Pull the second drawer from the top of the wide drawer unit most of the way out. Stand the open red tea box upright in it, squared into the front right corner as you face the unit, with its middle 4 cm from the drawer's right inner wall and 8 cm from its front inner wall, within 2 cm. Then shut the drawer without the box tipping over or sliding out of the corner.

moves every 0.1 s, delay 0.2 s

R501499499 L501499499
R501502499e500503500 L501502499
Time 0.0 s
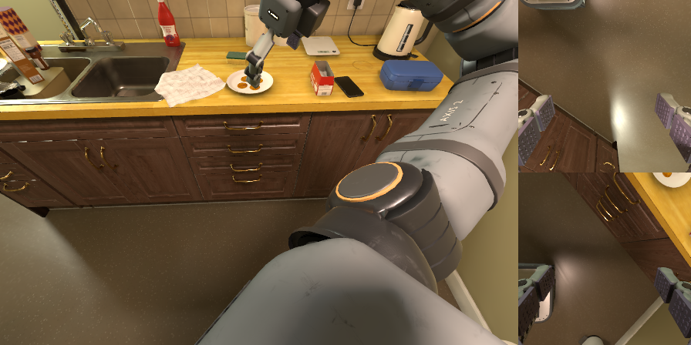C553 R504546352486590541563476574106e583532325 L375577230500600500432500427106e415496163

R501509499e499511501 L501509499e500509501
R501518499e496527507 L501518499e499518500
R501525499e491540513 L500525499e498524500
R501527499e491543514 L500526499e498526500
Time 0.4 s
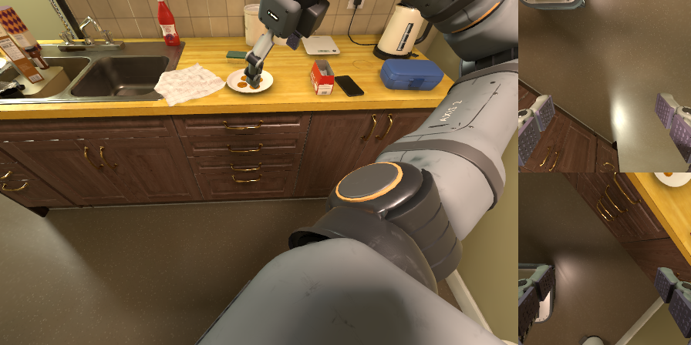C552 R503546352486590541563476574106e583532325 L375577230500600500432500427106e415495163

R501524500e501522498 L500523499e501524501
R502516499e510500485 L501515499e502517501
Re509492486
hold
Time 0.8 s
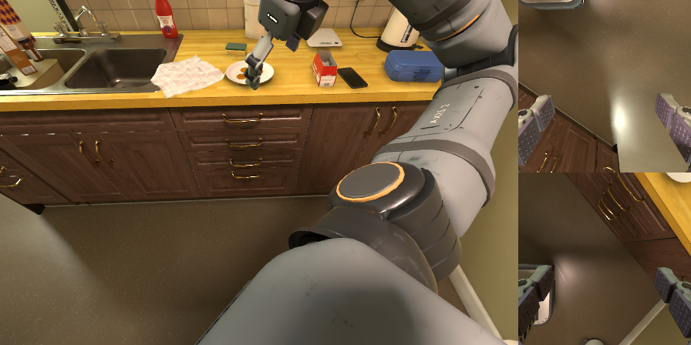C553 R503547352486590541563476574106e581536328 L375577230500600500432500427106e415495162

hold
hold
hold
hold
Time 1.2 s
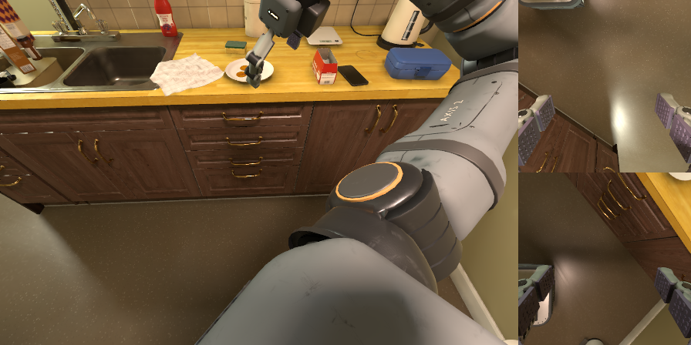C552 R504546352486590541563476573106e583532325 L375576230500600500432500427106e415496163

R501499499
R496500504500503504500
R486503514499507509500
R474508526497513517500
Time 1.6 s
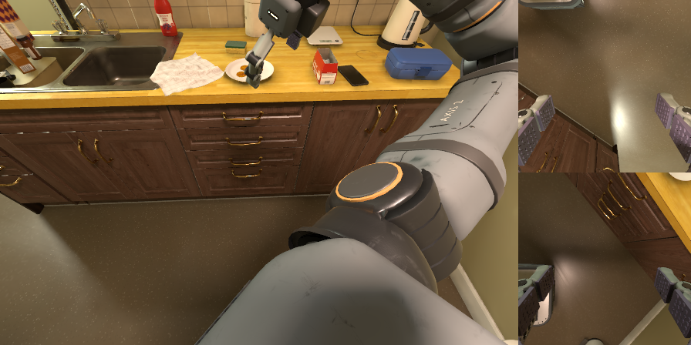C553 R503546353486590541564476573106e583532325 L375577230500600500432500427106e415496163

R463513539495519524500e486521518
R455520551492526531500e481533523
R452529563489533535500e481540521
R452542571486539539500e477550520
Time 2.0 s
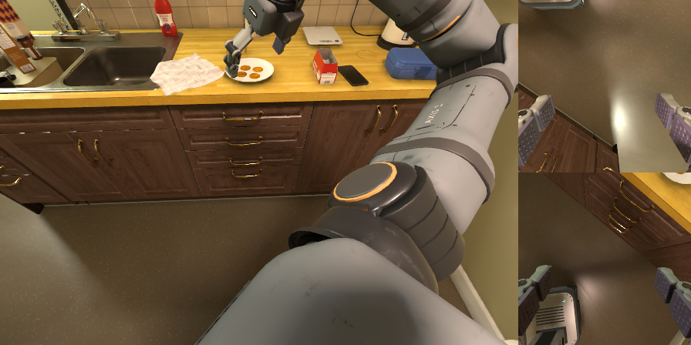C552 R493550364473587540579496561106e580537330 L375577230500600500432500427106e415496163

R457558576484543540500e478558514
R467577578482547540500
R481595574481549538500
R497612563482549534500
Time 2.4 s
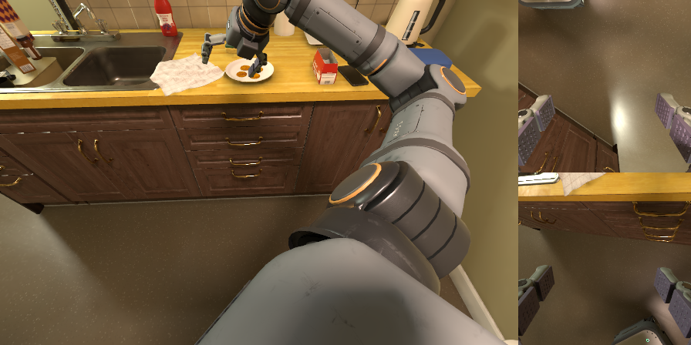C553 R477567390454578543588545513106e572554337 L375577230500600500432500427106e415496163

R513624548483546530500
R526629529485543525500
R535626511486538521500
R539617495488532517500
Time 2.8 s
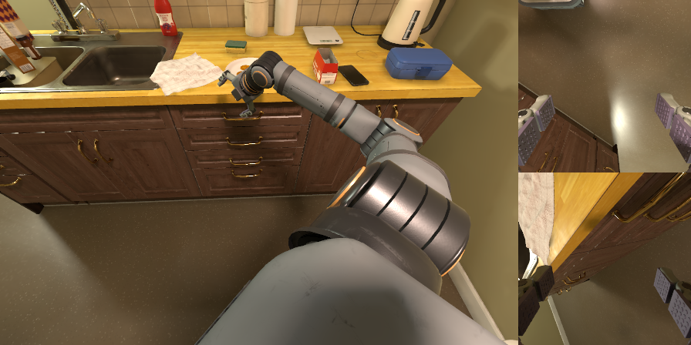C553 R476609412452569554551572453106e567579333 L375577230500600500432500427106e415496162

R538601484490526513500
R533581479492520509500
R525558481494514506500
R516534487497508503500
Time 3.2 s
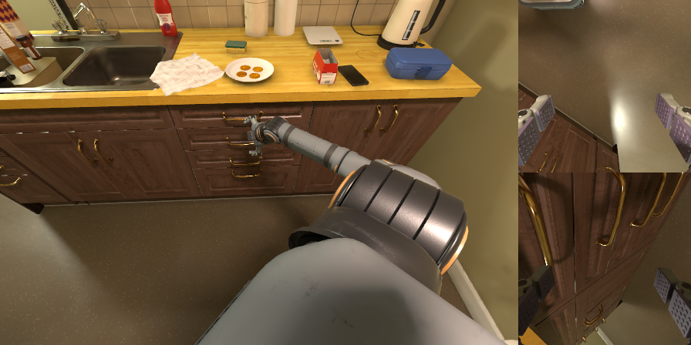C553 R489651411460569561513570429106e567596320 L375577230500600500432500427106e415496162

R507514493
R502503497
hold
hold
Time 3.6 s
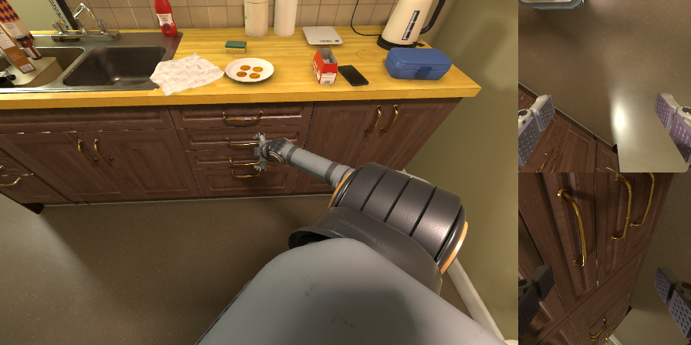C553 R494663407463569562503567426106e567601313 L375577230500600500432500427106e415496163

hold
hold
hold
R501497499
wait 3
R499502511500500500460
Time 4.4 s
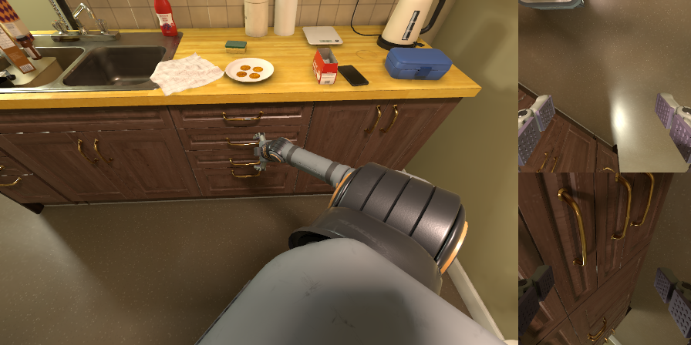C553 R495663407464570562503567426106e568601313 L375577230500600500432500427106e415496163

R496505523500500500460
R492509537500500500460
R489512543
R486516543500501500460
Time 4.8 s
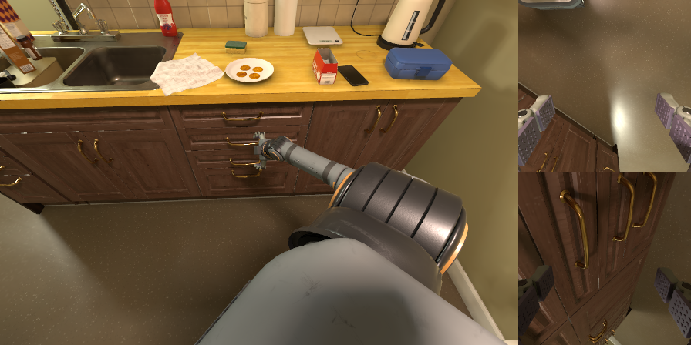C552 R494664411464570562503567426106e564603314 L375577230500600500432500427106e415496163

R485520536500501500460
R487520526500500500460
R491517519500500500464
R495513514
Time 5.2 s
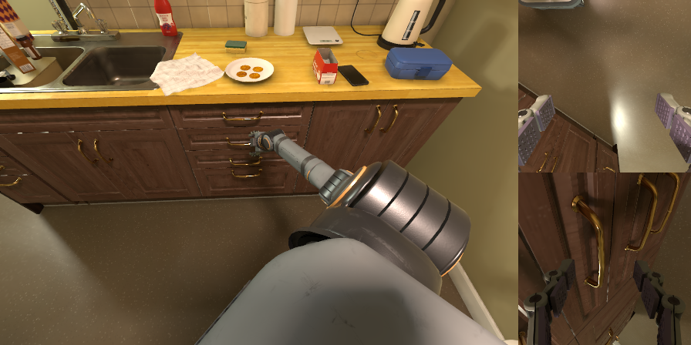C553 R490670426463570561503567425066e545606321 L375577230500600500432500427106e415496163

R497510510
R499506505
R499503502501500500470
R500501501
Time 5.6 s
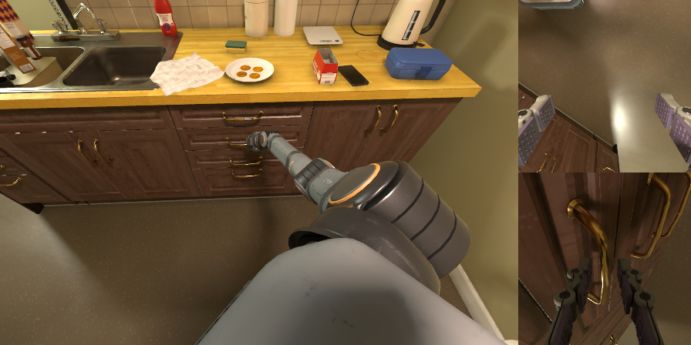C553 R487676432463570561503567425030e532603327 L375577230500600500432500427106e415496162

hold
R500499500
R500500498
R500500493499501500500
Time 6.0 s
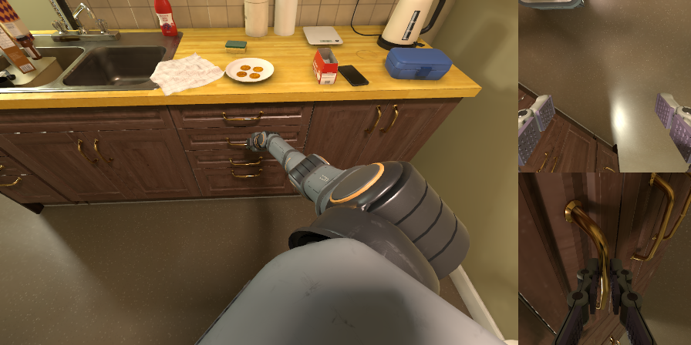C553 R487677433463569562503567426011e529602328 L375577230500600500432500427106e415496163

R501500485
R501500470498502501500
R502500456
R502500441497502502500
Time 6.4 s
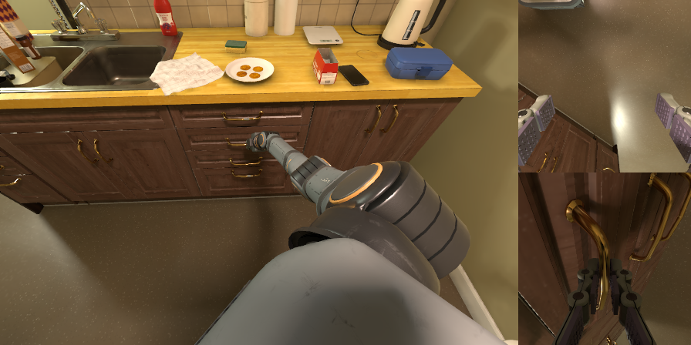C553 R487677432463570561505567426010e532603326 L375577230500600500432500427106e415496162

R502500436497502502500
R502500435496502503500
R502500436496501503500
R502500436496501503500
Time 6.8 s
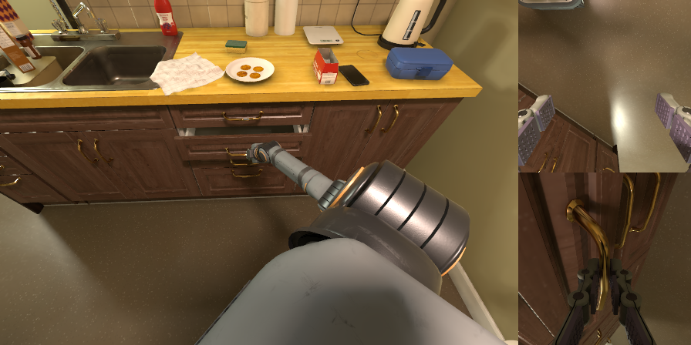C553 R488677413465572560506566425010e549610313 L375577229500600500432500427106e415496162

R502500435496501503500
R502500434496502503500 L501499497
R502500434496502503500
R502501434496501504500
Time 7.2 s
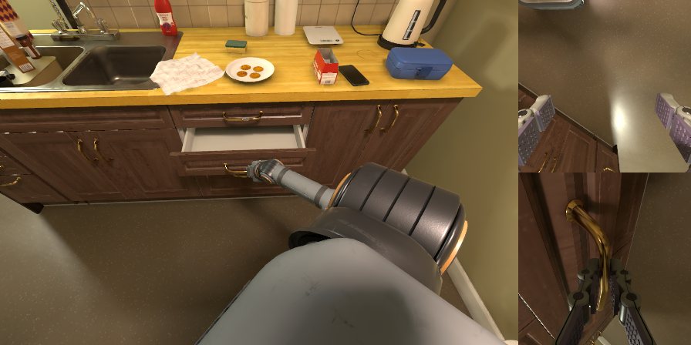C553 R489677390465573558506564423010e563611301 L375577230500600500432500427106e416496162

R502501434495501504500
R502501434
R502501434495502503500
R502501434495502503500
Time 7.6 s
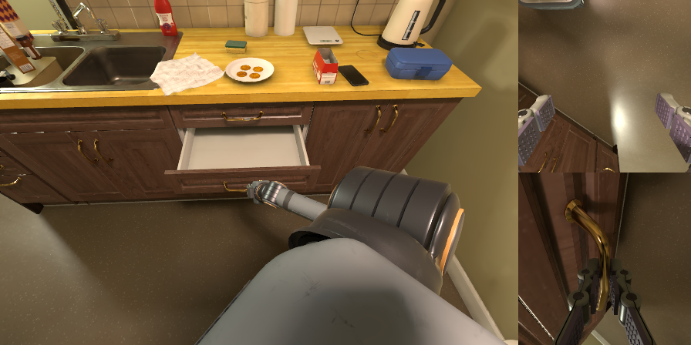C553 R489677366465575556506562422010e571610287 L375577230500600500432500427106e415496163

R502501434
R501501440496502504500
R501501448496502504500
R500501461
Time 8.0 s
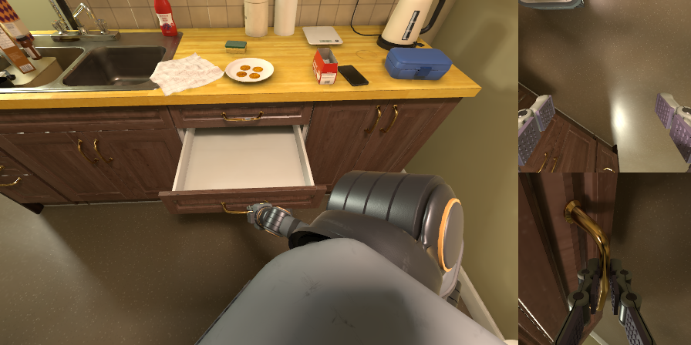C553 R490677346466577554507559420010e573610266 L375577230500600500432500427106e415496163

R500501473
R499501486
R499500494497503504520
R499500497
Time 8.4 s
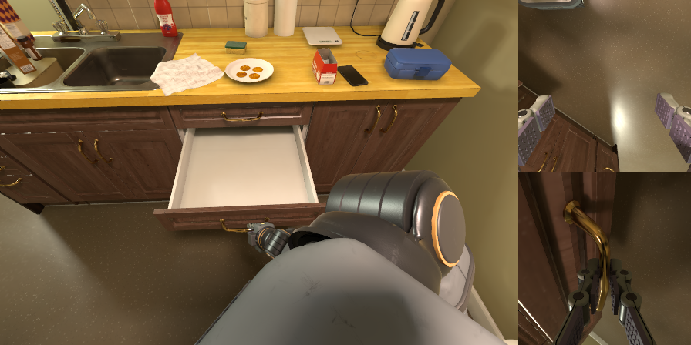C552 R491677328465578552507558419010e569606248 L375577230500600500432500427106e415496164

R499499497
hold
R500497498
R502491495500500501500
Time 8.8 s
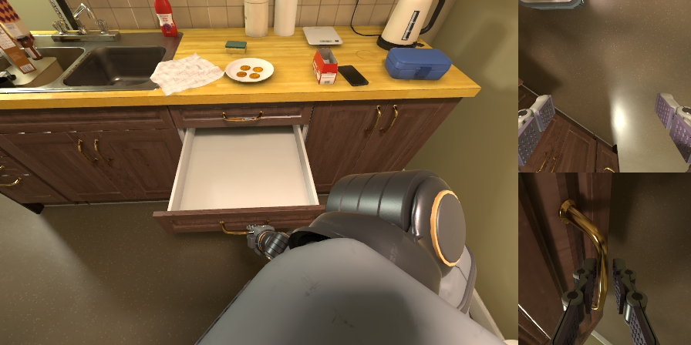C552 R490677326465578551504556417024e568606246 L375577230500600500432500427106e415496164

R503484490
R504480488
R504482489
R503488493
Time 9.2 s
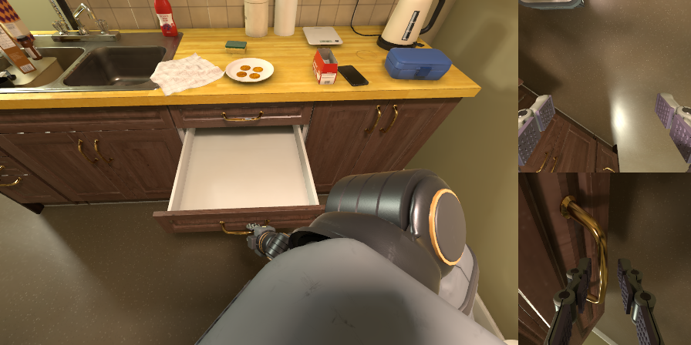C552 R491674324464578551503556417030e569604244 L375577230500600500432500427106e415496164

hold
hold
hold
hold
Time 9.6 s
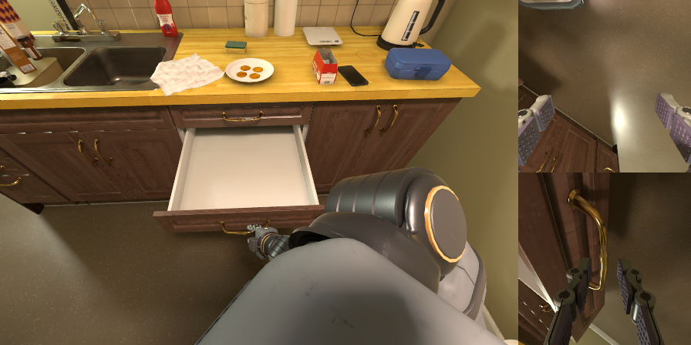C552 R492670321464578551503556417030e569601239 L375577230500600500432500427106e415496164

hold
R501500500
R501501500
hold
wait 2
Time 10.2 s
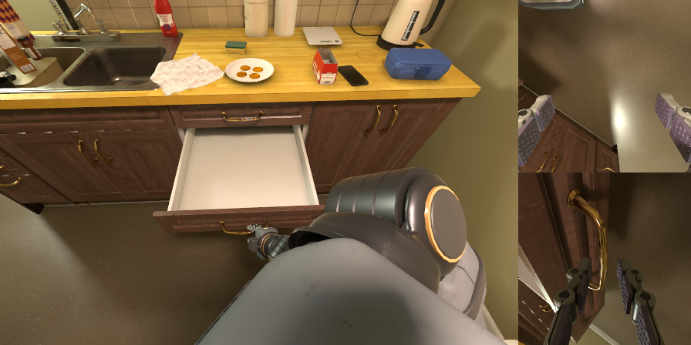C552 R492670321464578551503556417030e569601239 L375577230500600500432500427106e415496164

hold
R501494500e499495499 L501494500e500495500
R501486500e499487499 L501485500e500487500
R501478500e499479499 L501477500e500479500
R501476499e499476500 L502476500e500476500
R501480499e500480500 L502480500e499480500
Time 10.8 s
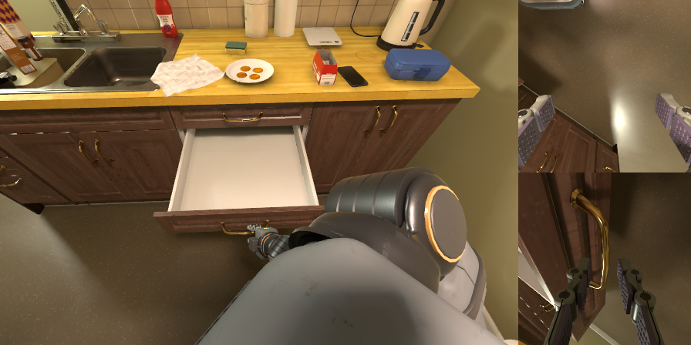C552 R492670321464578551503556417030e569601239 L375576230500600500432500427106e415496164

R501489500e500488500 L502488500e499489499
hold
L501499500
hold
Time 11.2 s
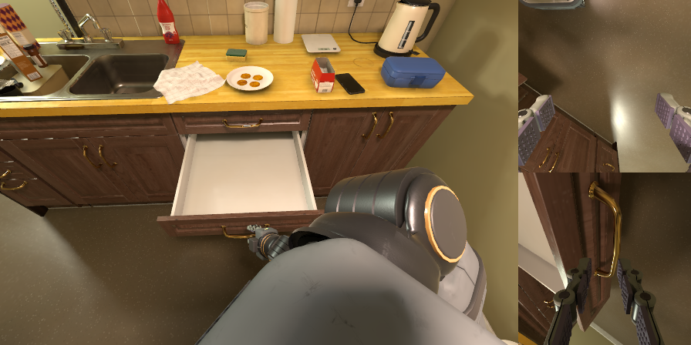C552 R492670321464578551503556417030e569601239 L375577230500600500432500427106e415496164

hold
hold
R501488501503497502500
R501477503506494503500
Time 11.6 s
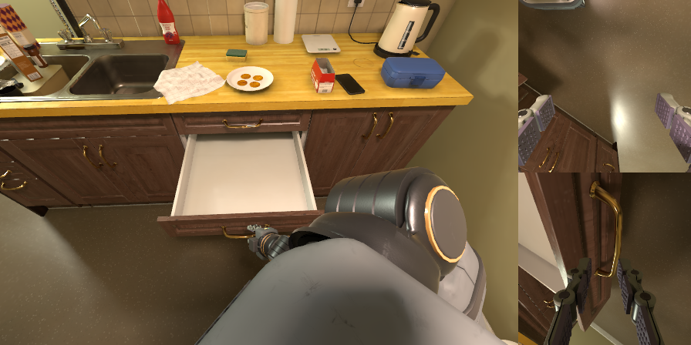C552 R492670321464578551503556417030e569601239 L375577230500600500432500427106e415496164

R499467510510490504500
R495465519512488504500
R489467529514486505500
R485472537515486505500
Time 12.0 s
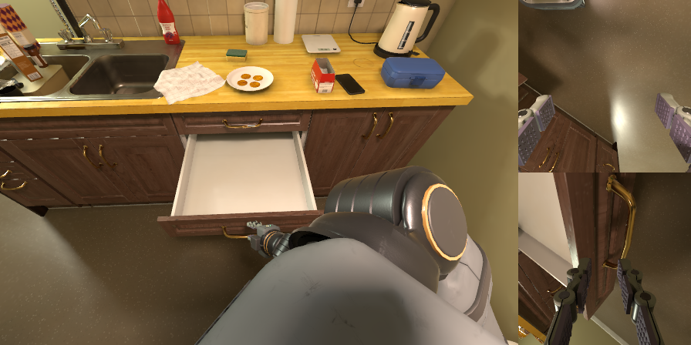C552 R492663322458573554507561421030e576598243 L375577230500600500432500427106e415496164

R484479546516486504500
R485486552516486504507
R488493558516485503500
R492498561515485502513
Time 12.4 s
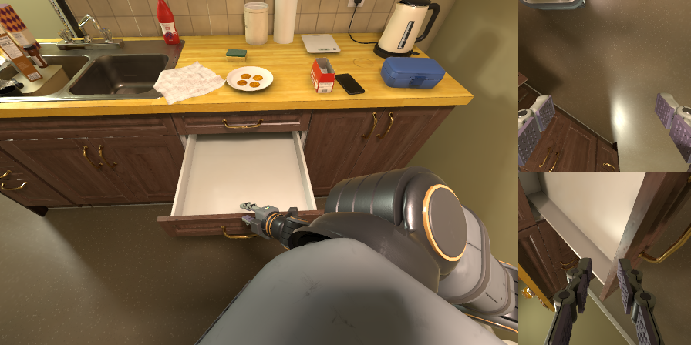C552 R486653335444561557516575436030e589594271 L375577230500600500432500427106e415496164

R496499564513486501500
R498498564512486500511
R500496564511486499500
R502493563510486498506
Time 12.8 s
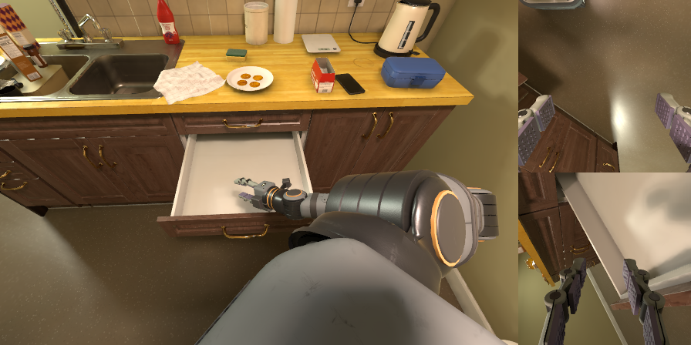C553 R483651357432548554525586455043e589587300 L375577230500600500432500427106e415496163

R504489563508487495500
R505483561507488493506
R507475559507490491500
R509469555506491489506
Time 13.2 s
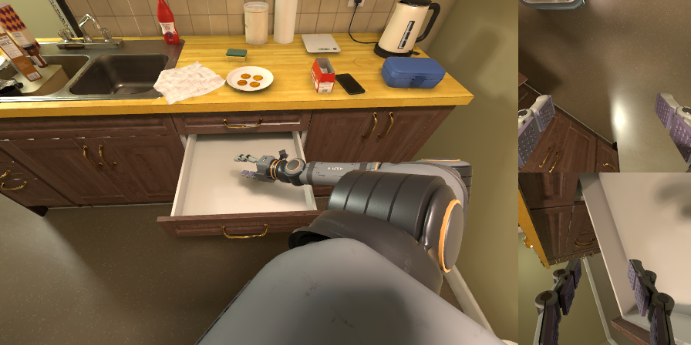C553 R482649380423544546534589471054e584584313 L375577230500600500432500427106e415496163

R511463550506493487500
R513458546506494485506
R515454542506495484500
R518452540506496484506
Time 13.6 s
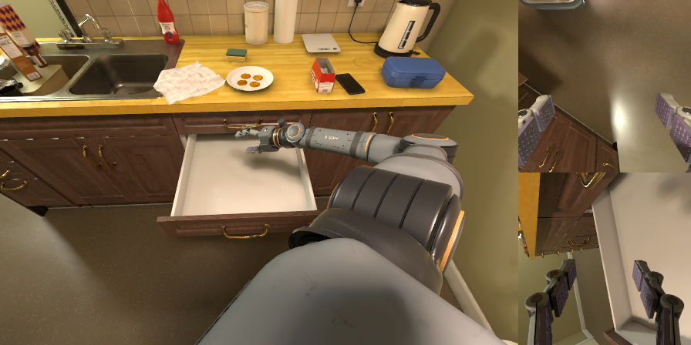C553 R485639401424552539549585483065e579578324 L375577230500600500432500427106e415496163

R521450537507498484500
R523450535508499484506
R527452534509499483500
R532456534510500484506
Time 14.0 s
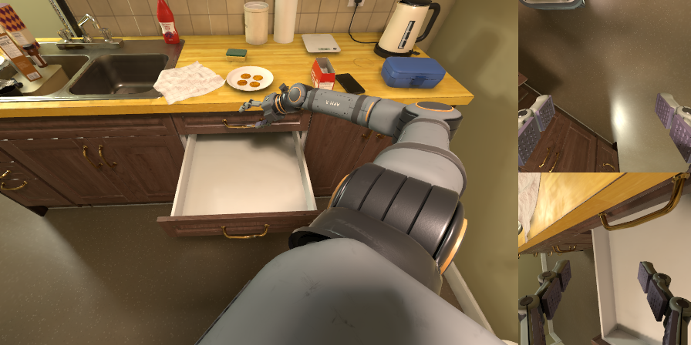C553 R491622417434564539566574492076e576565331 L375577230500600500432500427106e415496163

R538461535512501484500
R542466536513502485506
R546471536513502485500
R548474536514503485505
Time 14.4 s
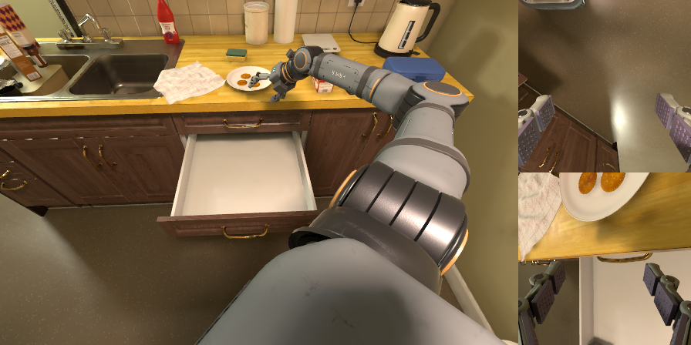C553 R503606431448571547581559501087e575559334 L375577230500600500432500427106e415496163

R550477535514503485500
R551479534514503485500
R553481532514503486500
R554484532513503486500
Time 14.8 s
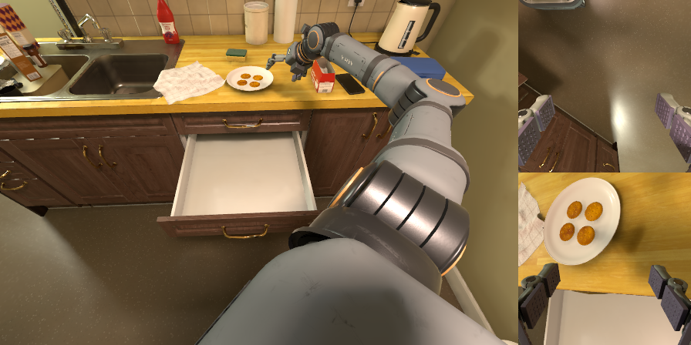C553 R520596444463571560591541507096e573559335 L375577230500600500432500427106e415496163

R556487531513504485500
R556491530512504485500
R554495527512505485500
R550497524511504486500
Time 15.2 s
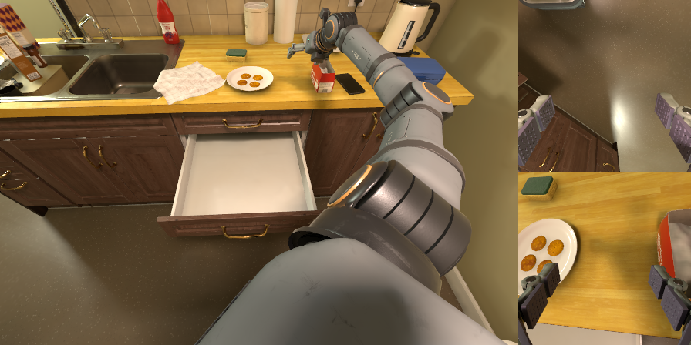C553 R540589457478566572597523509096e570562337 L375577230500600500432500427106e415496163

R540499518509504488500
R530499512506503491500
R516500506504502495500
R506500502
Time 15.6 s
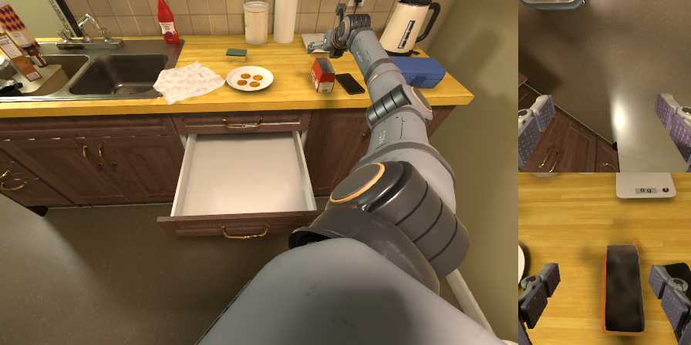C553 R559588466492558581600505506096e565565339 L375577230500600500432500427106e415496163

hold
hold
hold
hold
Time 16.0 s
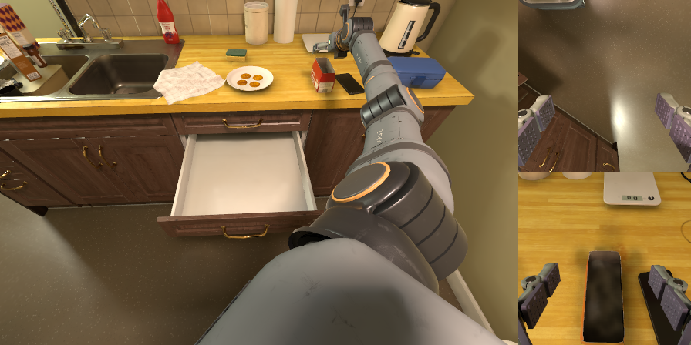C553 R564589468496556583600500504096e563565340 L375577230500600500432500427106e415496163

hold
R499497496
hold
hold
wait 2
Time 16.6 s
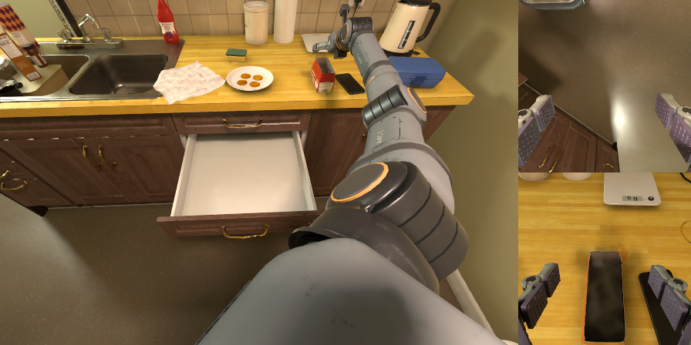C553 R563588468497556583600500504096e564565339 L375577230500600500432500427106e415496163

R499509498498500499497
R499518498497500499491
R499525498496500500500
R500526499497500500483
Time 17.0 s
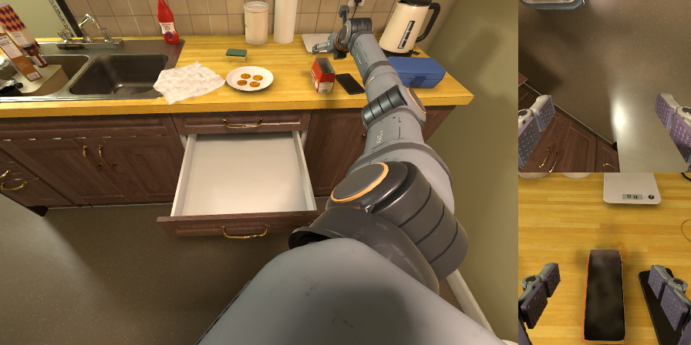C553 R563590468497557582600500504096e564565340 L375577230500600500432500427106e415496163

R500522499
R500518498499500500490
R501512497
R500509497
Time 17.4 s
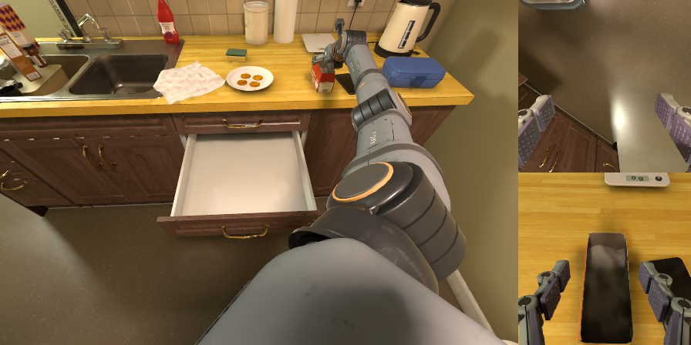C553 R563600468496560580600500504077e559568341 L375577230500600500432500427106e415496163

R500506498
R500503498500500500487
R500501498
R500501498
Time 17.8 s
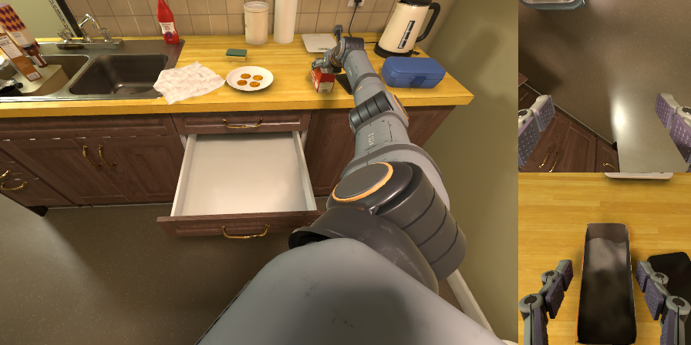C553 R563604468496560580600500504071e558569341 L375577230500600500432500427106e415496163

hold
hold
hold
R500499498
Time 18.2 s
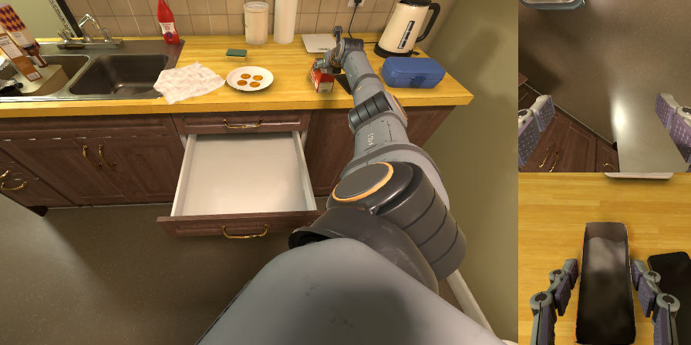C553 R563604468497560580600500504060e558569341 L375577230500600500432500427106e415496163

R500492498
R500483499
R500474499
R500472497
R500480496
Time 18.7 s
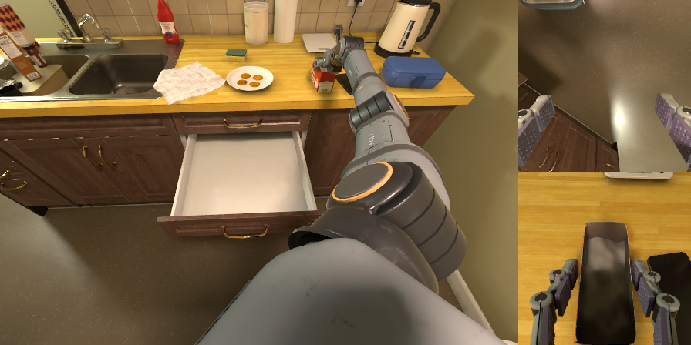C553 R563602468497560580600500504060e559569341 L375577230500600500432500427106e415496162

hold
hold
hold
R500498499
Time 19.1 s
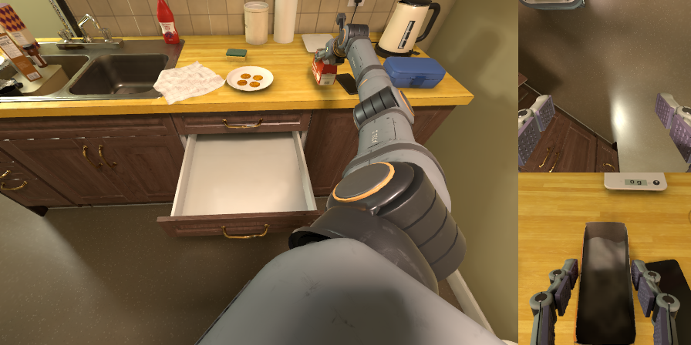C553 R563595468497560580600500504060e560567341 L375577230500600500432500427106e415496163

R500497498
hold
hold
hold
